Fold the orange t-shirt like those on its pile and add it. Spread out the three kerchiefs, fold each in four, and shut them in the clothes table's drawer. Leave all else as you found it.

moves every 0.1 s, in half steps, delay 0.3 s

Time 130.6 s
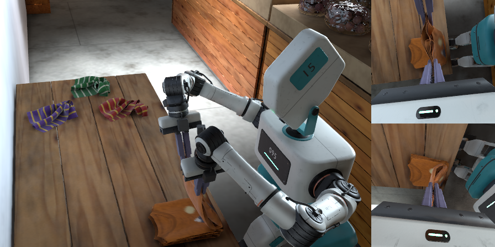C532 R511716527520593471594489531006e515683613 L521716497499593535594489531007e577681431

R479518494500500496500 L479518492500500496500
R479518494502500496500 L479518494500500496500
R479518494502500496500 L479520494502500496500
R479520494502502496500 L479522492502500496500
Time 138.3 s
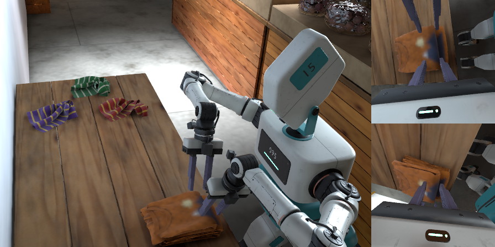C532 R525742529495593463593517531044e517690628 L533742503473592527593518531045e590688420

R500522500 L500522500
R500518500 L498520500
R500516500 L498518500
R500514500 L500514500
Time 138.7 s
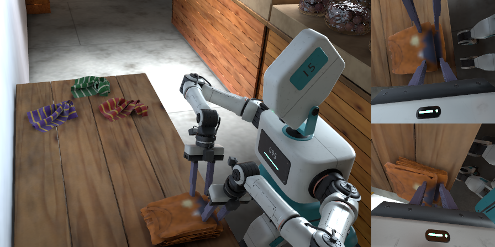C532 R525748529495593463593517531044e517693628 L534748503474592528594518531045e590691419

R500512500 L502510500
hold
L500502500
hold
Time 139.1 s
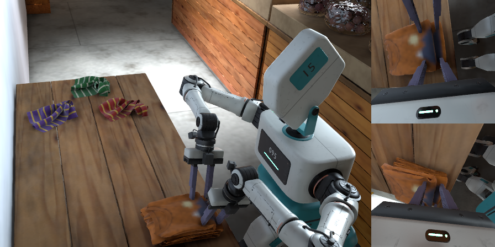C532 R525751529495593462593517531044e517694628 L534751503474592528594518531045e589692419

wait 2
R498504500 L500504500
R498508500500502500494 L500506500500498498493
L500506498
R498504500500500498488 L498504498500500498487
R494502498 L494502498
R494502498502500498493 L492502497500500500481
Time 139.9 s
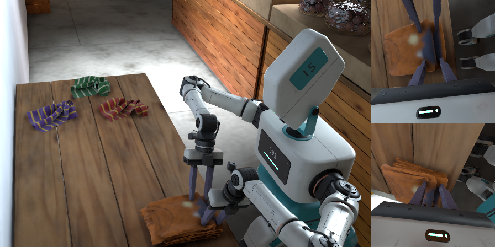C532 R525751529495592462594518530044e517695629 L534751503474593527593517531045e589692419

R496502498 L494502496
R496502498500500500493 L496502498500500500493
R494502498500500500500 L494502498
R494504498502500500493 L494502496500500498493
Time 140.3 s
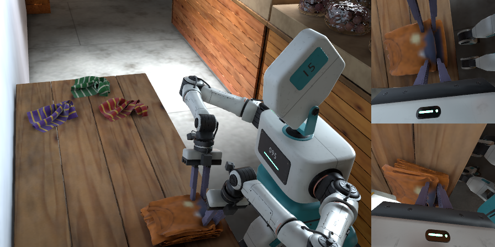C532 R524751529495593462594517530026e516695628 L533751502474592528593517531026e589692419

R494504498 L494502496
R492504499500500498495 L492504497500500500494
R492502499 L492502497
R492504499 L492506495
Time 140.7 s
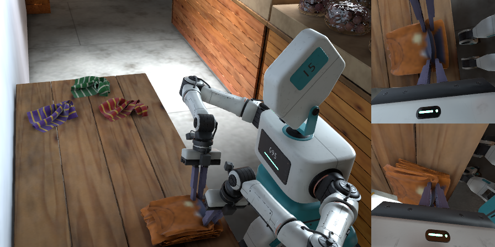C532 R523751528495593463594518531014e516695628 L532751502474592528594517531015e589692419

R494504498
L498506496498498498500
L498506496498498498496
L498506496498500498497
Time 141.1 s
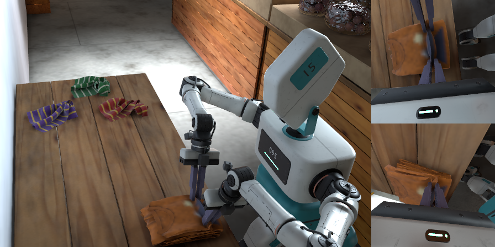C532 R522751528496592462594517531011e516695628 L530750502474592528594518531010e588693419

L498506498500500500500
hold
hold
R498500500 L498500500500500500500
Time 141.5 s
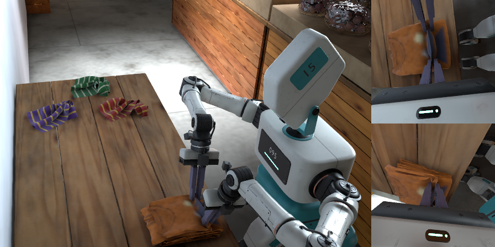C532 R522751528496592462594517531011e516695628 L530750502474593528594517531008e588693420

L498500500500500500505
hold
L500504498500500500496
hold
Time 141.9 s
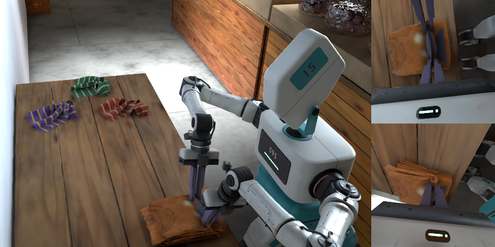C532 R522750528496592462594517531011e516695628 L530750502474592528594517531013e588693420

hold
R504502500 L504500500
R510500501 L510498499498500498500
R512500503 L512498501
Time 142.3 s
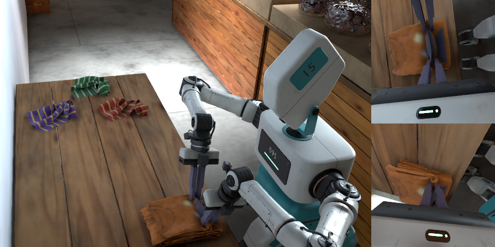C532 R522750528496592462594517531011e516695628 L530750502473592528594517531013e589693419

R512500503 L512500503
R512500503 L512500503
R512502503 L514500503
R512502505 L514500503
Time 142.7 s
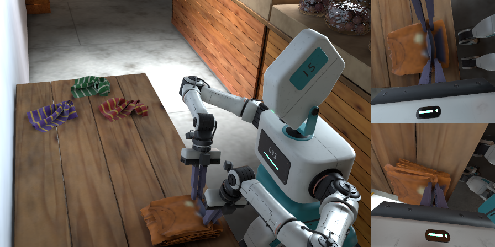C532 R523750529495592462594517530011e516695628 L532750502474593528594517531010e589692419

R512500505 L512500505
R514500505 L512500505
R512502505 L512500505
R506502504
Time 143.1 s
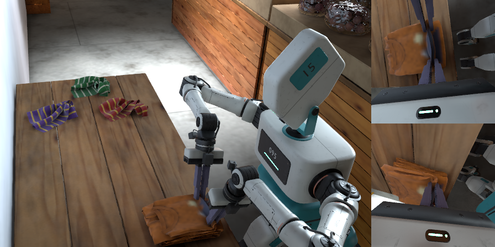C532 R526750529495592462594517530011e517694629 L535750503474593528594517531010e590692419

hold
hold
hold
R506498502502500496500 L506498502502500494500
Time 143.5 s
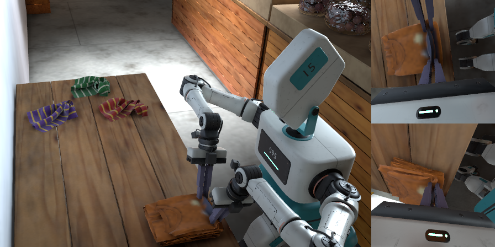C532 R528750530495592462594517531011e517694629 L537750503474593528594517531010e590692419

R510496503503498490500 L510496503503500490500
R512496505505498488500 L510496505503500488500
R510498503505500488503 L508498503503500488503
R506498502503500492500 L506500502
R504500502502500496508 L504502502502498496508
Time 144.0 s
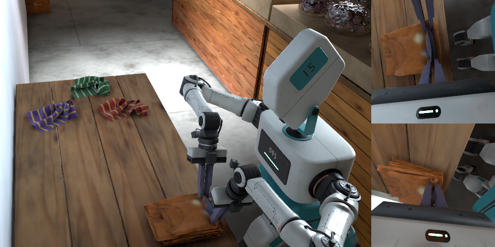C532 R529749531500593464594512531010e517694629 L538749504479593529594512531010e589692419

R504504502 L504502502
R502504502500500500513 L502504500500500500505
R502504500 L502504500
R502504500500500500519 L502504500500500500507
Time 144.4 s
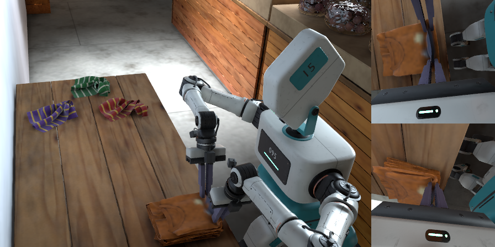C532 R531749531505594465595507532010e516695628 L539749504483594530595507532018e589692419

R502504502
R502502502500500500508 L502502502500500500508
hold
R502500500500500500508 L504502502500500500508
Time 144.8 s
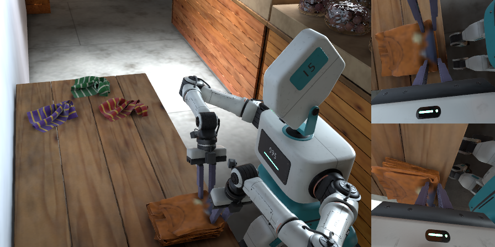C532 R531750531505594465595507532029e517695628 L540750505483594530595507532030e589692419

R504500500
R504500502500500500505 L502500500500500500505
L502500500
hold
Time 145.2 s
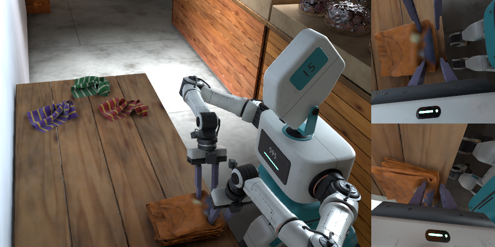C532 R532750531505594465595507532045e517695628 L541750505483594530595507532046e589692419

L500500500
R498498498 L498498500
R496492498 L496492500
R496484498 L496484498
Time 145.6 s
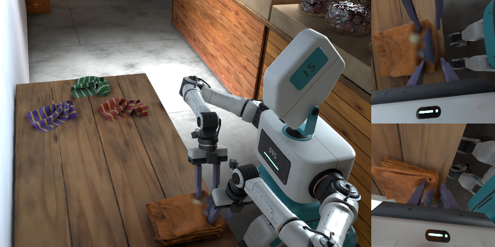C532 R532750532505594465595507532050e517695629 L541750505483594530595507532051e589692419

R494472498 L494472496
R490460497 L490460497
R488448495 L486446497e499472508
R486438495 L486438495
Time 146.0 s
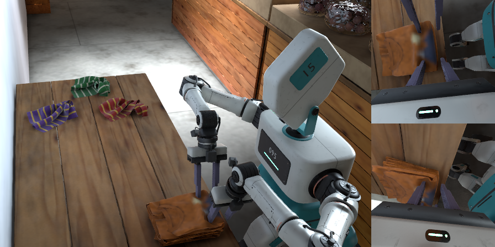C532 R532748531505594466595507532050e517694628 L540748505483594530595507532051e589692419

R483426493e505462488 L484428495
R483426493 L484426495
R490454497 L490452497
R496486498
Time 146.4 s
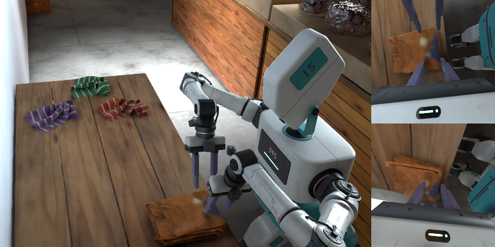C532 R529735530505594465595507532050e517690627 L537735504483594530595507532051e589687421

hold
R500500500
hold
hold
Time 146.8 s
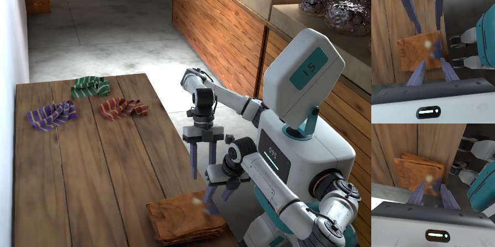C532 R527727530505594466595507532050e518685625 L535727503483594530595507532051e588683423

L498502500
L498502498
hold
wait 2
R469516490502500498494 L471516490500500498494
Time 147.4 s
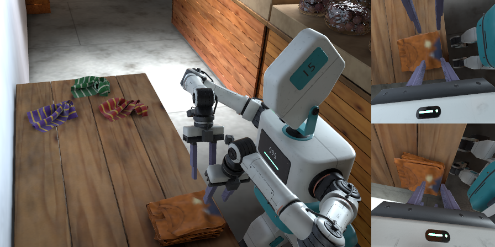C532 R527727530505594465595507532050e518685625 L535727503483594530595507532051e588683423

R440532479502500496487 L442530478502500496487
R432540475502500496500 L432538475
R438536477502502496480 L440534479502500496488
R448532480 L448532482
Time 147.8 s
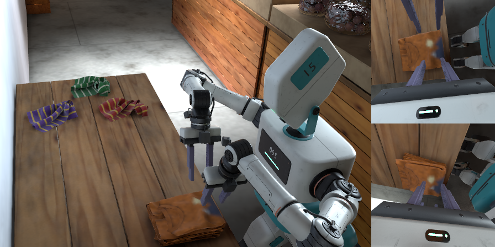C532 R520730527506594466595505532050e516687622 L529731501485594531595505532043e585685423

R453534484500500498494 L454532482502500496493
R465530487500500496500 L465530487
R473528492502502496500 L475530490500500498500e489508507
R481530493 L484530495e492506505
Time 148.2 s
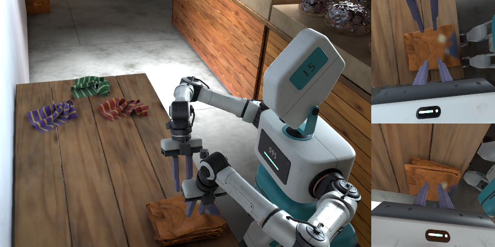C532 R508738523509594467595502532024e514692617 L517738496488594532595501531024e580690425

R488532495 L488528497
R492530497 L492530497
R494528498 L494530496
R494524498 L494526498
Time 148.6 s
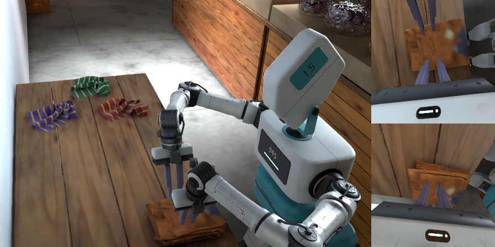C532 R504745521511594468595500531024e513695615 L513744495489594532595500531024e578692426

R494520498 L494520498
R494514498 L494514498
R492510499 L492508497
R492508499 L490506497
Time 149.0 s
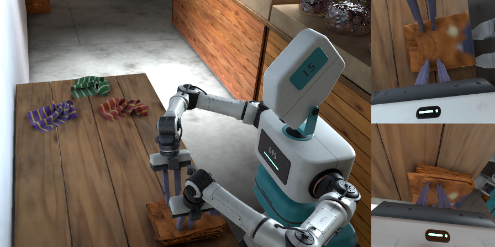C532 R503750521511594468595500531024e512698615 L512750494489594532595500531024e578695426

R490506499500500500500 L490506497
R488506497 L490506495
R488506497500500500497 L488506495
R488506497500500500509 L488506495500500500500
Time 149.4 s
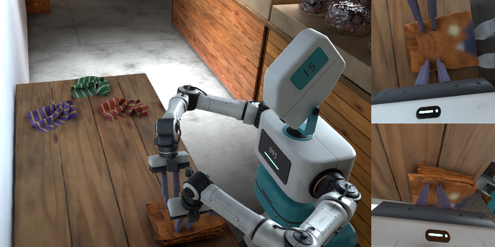C532 R502751520511594468595500531024e512699614 L510751494489594532595500531024e577696427

R486506497 L488506497
R486506497 L488506495
R486506497 L486506495
R486506495e499494492 L486506495
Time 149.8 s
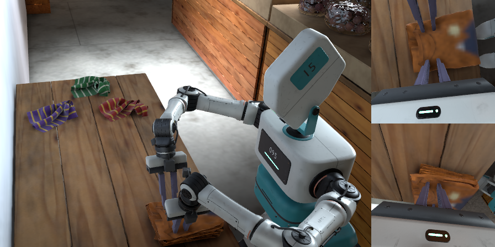C532 R500751520511594467595499531022e512699614 L509751493490594533595500531024e576696427

R486506495 L486506495
R484506497 L486506495
R486506497 L486506495
R490506497
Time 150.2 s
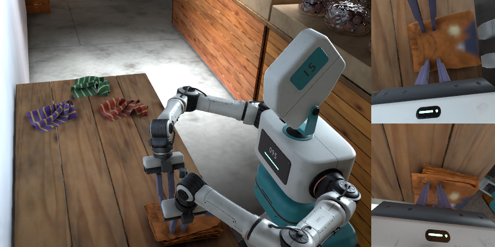C532 R498751519511594467595499531023e512698612 L506751493490594533595500531024e575696428

hold
hold
hold
hold
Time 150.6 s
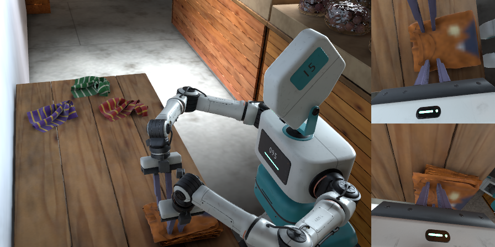C532 R496751519511594467595499531023e512698611 L505751492490594533595500531024e574696429

hold
R496488500 L496486498
R496468498500500502500 L496468496
R500456498500500502500 L498458498
R502454500502500502503 L502454500500500502503
R502460502502494504500 L504458500496506500500
R502462504504486506508 L504462496494512500508
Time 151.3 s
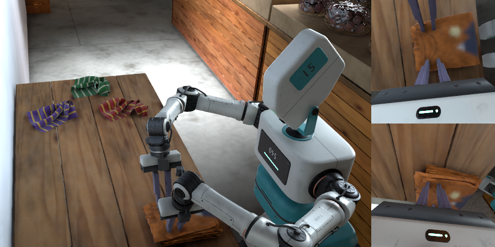C532 R495746518511594467595500531023e512695610 L504746492490594532595500531024e574694430

R505462512508478505500 L509462493490520501500
R507462517511474507505 L519462488488528501506
R510464525511472509500 L525464484486530501500e503470508
R513464533511470509506 L528466480486528501505
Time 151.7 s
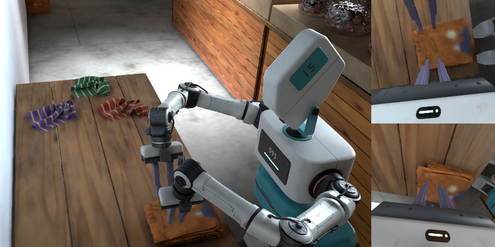C532 R496737519510595471593502538031e513690607 L505737491491595530597501525032e573689432

R515464537511470507500 L532466477486528501500
R513466541511472507505 L536466475486530499505
R515468543511472509500 L538466473486530499500
R515468543511472509505 L538468473486528501505
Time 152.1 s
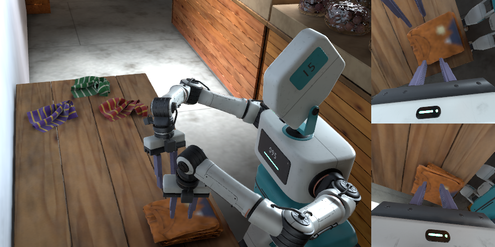C532 R498729525509598481582504557042e514685607 L511729487495597522600504503042e574684432

R515468543513470507500e515466513 L536468473486528501500
R513470543513470507505e519458517 L534470475486530499505e520472498
R511472539511472509500e519460517 L532472477486530499500e524462500
R511472535511472509500e521462514 L530472478486528501503e526462500
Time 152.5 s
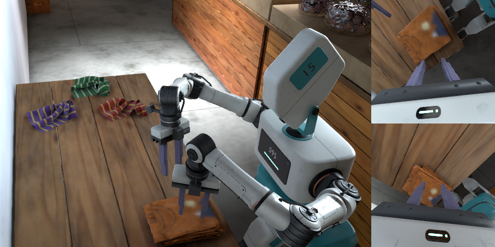C532 R501723534506599488569504572052e515682609 L518723482498599513598504483052e577681432

R509474531509470507500e521464514 L524476478488528501500e526466500
R506476528507470508500e521468516 L519478480490530503500e524468502
R504480526505470508500e522470518 L515478487492530503500e526472500
R504480522502470506503e522472520 L515478487494530504500e526476498
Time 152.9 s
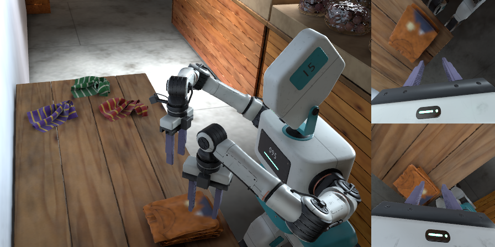C532 R504716543500600498549501587057e521671614 L526716476499600502591502459060e583672431

R502478522500470506500e522474522 L515478487496532504500e526484494
R502478520500468506500e522478522 L515480487496532504500e526486494
R502480520501468508500e516488521 L513482489494530506500e526484494
R504482520501470508500e510496521 L511482489494530506500e524490494
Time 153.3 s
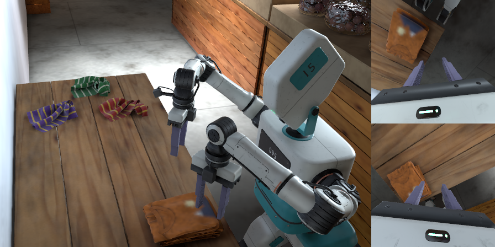C532 R505711548495600500527501596057e525665619 L529711473496600497579501439060e589667431

R502484520502470506500 L509482489494530504500
R499484518502468506500 L509484489494532504500
R499484516500468506500e512494521 L509484489496532504500
R501486516501470508500e518488523 L509486489496530504500
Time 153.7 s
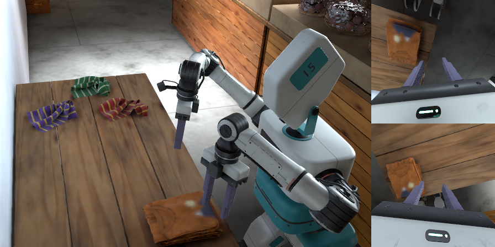C532 R505707553489599499503502600060e528664624 L532707471491599495562502422060e594665429

R501488514501470508500e514494521 L507488491494530506500e519496492
R499490512500472506500e507502517 L506490494494528506500e524488496
R499492508500482504500 L502494496496518502500e516490501
L500498498500506500500
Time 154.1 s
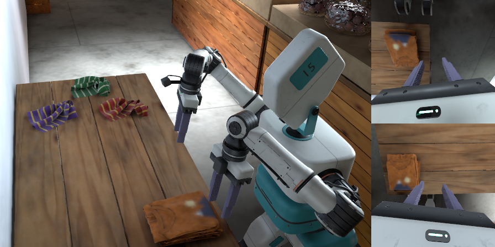C532 R505704556485599497482501598060e530663627 L534704469487599495544501410060e596666428

hold
hold
hold
hold
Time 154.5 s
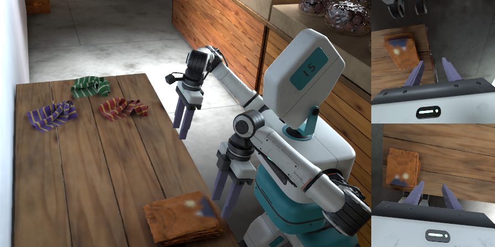C532 R505702558482598495469500595060e531663630 L534702468483598494531500405060e600664427

B500500498
B500500494
B500500487
B500500479
L500500502 B500500472
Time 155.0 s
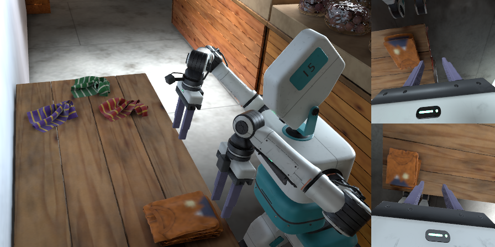C532 R505702558482598495469499595060e531663630 L534702468483598495531500405060e599664427

R500500502 B500500465
B500500458
B500500452
L498500502 B500500447
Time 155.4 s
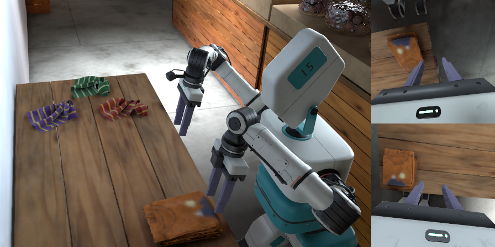C532 R506702565482598496475499597060e536663635 L530702473483598495526500403060e592664428

B500500442
R500500502 B500500437
B500500432
B500500428
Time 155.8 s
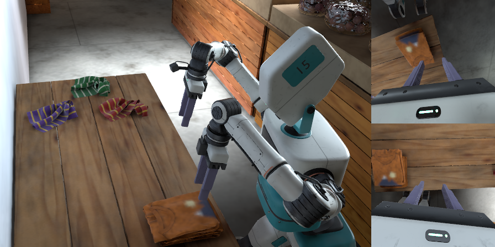C532 R509702581482598498489500599060e550663646 L520702487483598498512500401060e575664434

B500500425
B500500422
B500500419
B500500418
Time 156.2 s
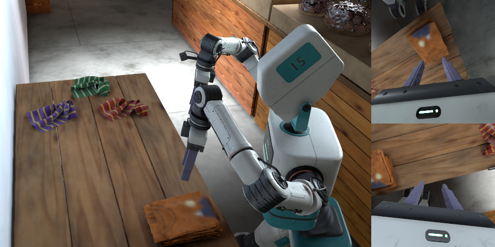C532 R520702606482598503512500599060e578663661 L508702511483598502488500401060e547664449

B500500417
B500500417
B500500417
B500500418
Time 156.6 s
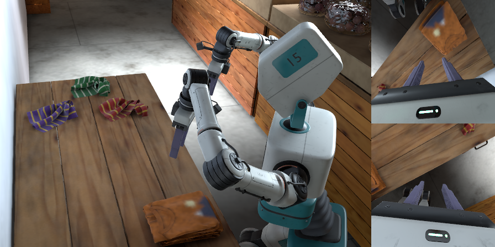C532 R537702628483598507536500593060e607663667 L503702540484598506464500407060e525664470

B500500419
B500500422
B500500425
B500500428
